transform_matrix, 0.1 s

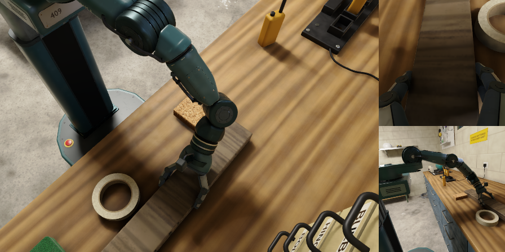R 647 -133 908, 13 -71 -69, -99 -10 -8, 85, tips 0 -49 123, 10 51 124, -10 51 124. Camera 771 -270 1595, -29 37 -88, 76 65 2
matrix: 0.014 -0.991 0.130 0.647 -0.696 -0.103 -0.710 -0.133 0.717 -0.081 -0.692 0.908; gripper: 0.085; thumb: 0.000 -0.049 0.123; index: 0.010 0.051 0.124; middle: -0.010 0.051 0.124

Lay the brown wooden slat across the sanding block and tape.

matrix: 0.010 -0.991 0.136 0.649 -0.695 -0.105 -0.711 -0.133 0.719 -0.087 -0.690 0.929; gripper: 0.070; thumb: 0.000 -0.019 0.122; index: 0.010 0.026 0.124; middle: -0.010 0.026 0.124
